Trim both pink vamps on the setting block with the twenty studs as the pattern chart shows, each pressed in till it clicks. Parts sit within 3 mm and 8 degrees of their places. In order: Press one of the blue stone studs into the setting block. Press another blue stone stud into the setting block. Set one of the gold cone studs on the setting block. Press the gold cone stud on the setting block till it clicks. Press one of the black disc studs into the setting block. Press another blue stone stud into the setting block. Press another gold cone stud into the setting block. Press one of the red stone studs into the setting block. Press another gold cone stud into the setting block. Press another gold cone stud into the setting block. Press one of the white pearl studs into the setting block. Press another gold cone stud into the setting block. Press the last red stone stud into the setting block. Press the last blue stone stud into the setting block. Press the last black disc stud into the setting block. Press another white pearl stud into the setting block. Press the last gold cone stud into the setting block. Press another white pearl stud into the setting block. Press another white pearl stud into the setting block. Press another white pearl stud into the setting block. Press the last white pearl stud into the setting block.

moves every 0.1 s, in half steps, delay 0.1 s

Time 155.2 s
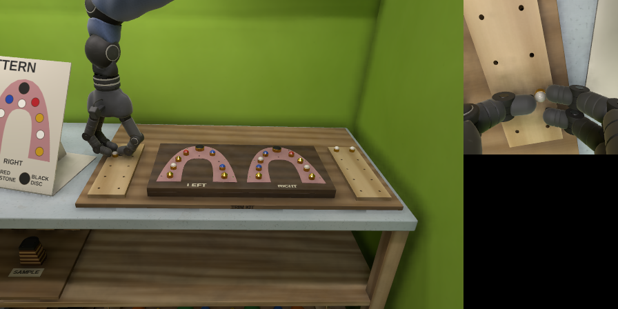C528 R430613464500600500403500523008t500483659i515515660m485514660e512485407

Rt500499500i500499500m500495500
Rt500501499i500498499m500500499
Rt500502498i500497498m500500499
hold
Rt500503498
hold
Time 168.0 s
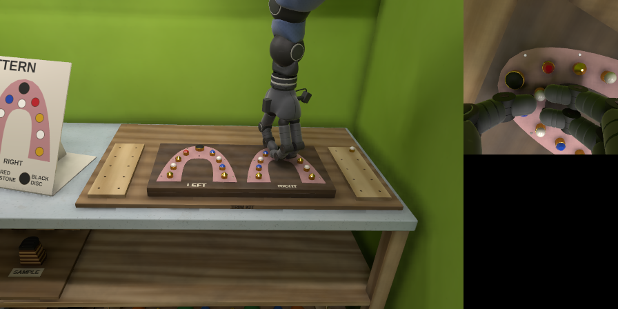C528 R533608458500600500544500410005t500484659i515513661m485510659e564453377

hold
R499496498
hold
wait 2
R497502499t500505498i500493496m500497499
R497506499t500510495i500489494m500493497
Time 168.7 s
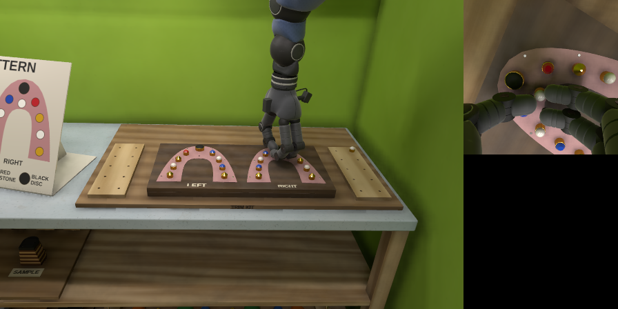C528 R533608458500600500544500410005t500484659i515513661m485510659e564453377

R497506499t500515492i500485492m500490495
R499506498t500515491
R499508498t500515491i500484491m500494497
R499510498t500515491i500483491m500497499
R499512498
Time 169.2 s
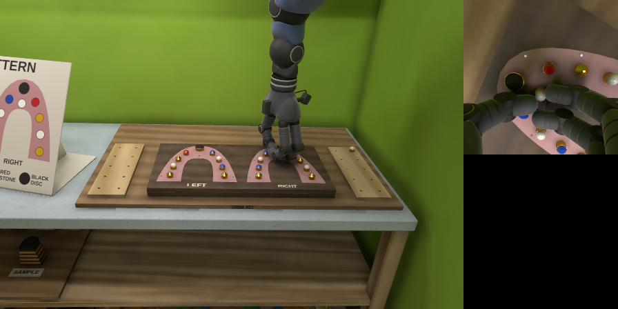C528 R533609458500600500544500410000t500485659i515514661m485500654e563454378

hold
R500510496
Rt500515491i500484493
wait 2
R500506496t500508496i500492497
R500502496t500499500i500499500m500499500
R500498496t500498500i500501500m500502500
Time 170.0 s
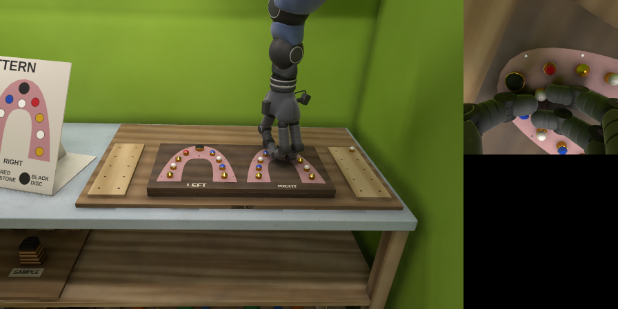C528 R533609458501600501544500410000t500485659i515514660m485500655e563454378

R500494496t500497500i500503500m500503500
R498478496t500496500i500505500m500505500
R502464499t500493499i500509500m500514502
R524464508500496500500t500493500m500518504
R551476517498492501500t500496500i500504500m500516505
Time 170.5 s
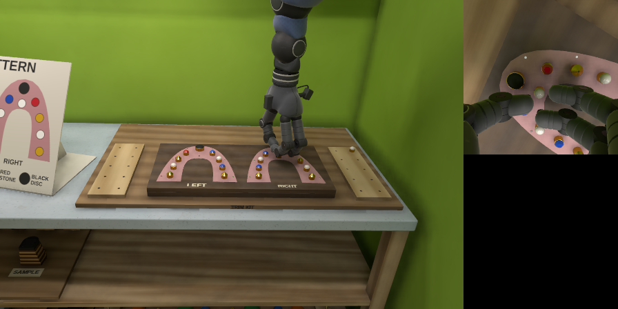C528 R534606458500600501544500410009t500480659i515518660m485505655e564452376

R578486526498488501500m500511503
R595492534500488500500m500505502
R604496536502488499500m500503501
R604496536502488499500e488532512
R604494536499488498500e478540518
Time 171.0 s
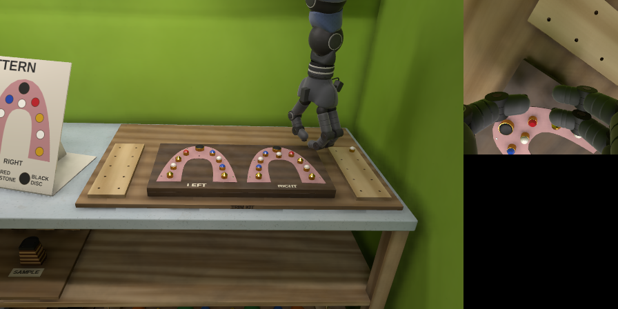C528 R558603467499600500554500416024t500476659i515523660m485522660e564450377

R601496533499488498500e470546521
R592500533501486497500e463548529
R582506527501488497500
R560514522501490497500
R540522514501492497500
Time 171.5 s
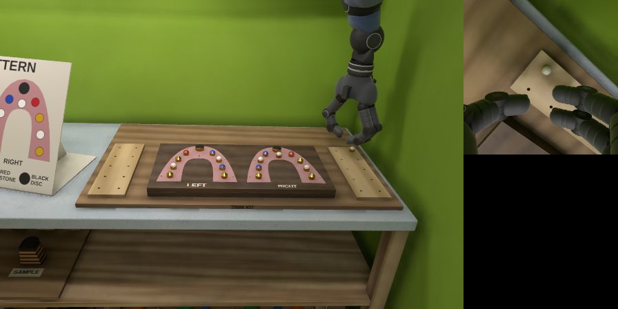C528 R584604476499600499563500423024t500476659i515523660m485522660e557460383

R518524505501494497500e461554519
R504516500e473546509
Re479532508
R498498496
hold
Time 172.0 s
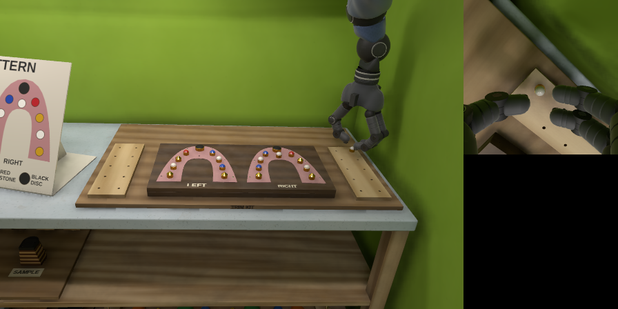C528 R588609477500600500566500425024t500476659i515523660m485522660e552468386

hold
hold
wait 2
R496498495
hold
R496496495
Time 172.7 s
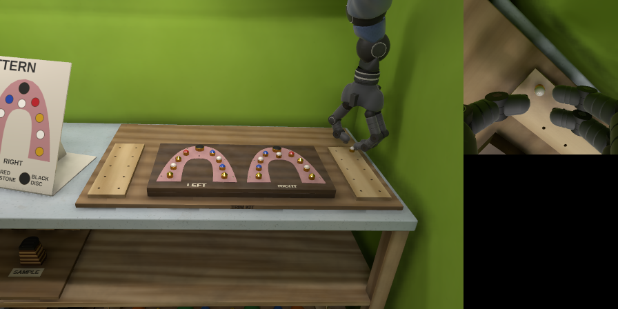C528 R588609477500600500566500425024t500476659i515523660m485522660e552468386

hold
hold
R496508497t500506500i500495500m500495500
R496520497
R495520498i500495500m500495500
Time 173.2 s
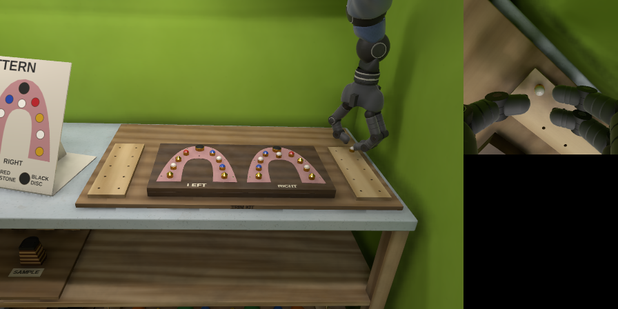C528 R588610477500600500566500425022t500477659i515522660m485522660e552469386

R495510498t500503500i500495500m500495500
R496502497t500503500i500495500m500495500
Ri500495500m500495500
Rt500504500i500495500m500495500
Rt500504500i500495500m500495500
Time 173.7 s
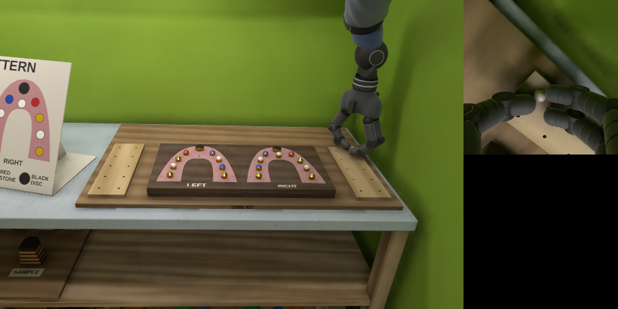C528 R588613477500600500566500425008t500483659i515514660m485514660e549472387

Rt500499499i500499499m500495500
Rt500501499i500498499m500500499
Rt500502498i500497498m500500499
hold
Rt500503498
hold
